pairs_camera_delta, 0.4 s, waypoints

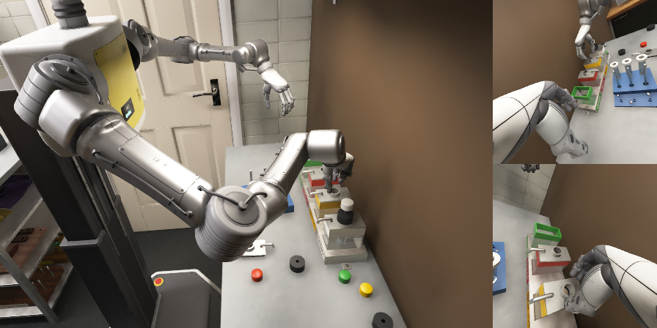R 265 59 936, 8 80 60, 63 -50 59, 43, tips 14 21 134, 25 80 136, 6 81 136, -11 44 70. L 117 -218 1208, 7 82 57, -73 -35 59, 70, tips 12 -8 134, 25 -94 136, 7 -94 136, -12 -94 132. Base. Camera 1615, -7 -82 -57

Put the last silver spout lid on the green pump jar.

R: position x=-54 y=+3 z=-23 rotation rx=-0.6 ry=-15.2 rz=-8.2 grip=-1 thumb thumb_x=+0 thumb_y=-1 thumb_z=+0 index index_x=+0 index_y=+1 index_z=+0 middle middle_x=+0 middle_y=+0 middle_z=+0 ring ring_x=+0 ring_y=+0 ring_z=+0 | L: position x=+0 y=+0 z=+0 rotation rx=+0.1 ry=+0.0 rz=+0.0 grip=+1 thumb thumb_x=+0 thumb_y=+0 thumb_z=+0 index index_x=+0 index_y=+0 index_z=+0 middle middle_x=+0 middle_y=+0 middle_z=+0 ring ring_x=+0 ring_y=+0 ring_z=+0 | base forward=+0 left=+0 turn_left=+0.0
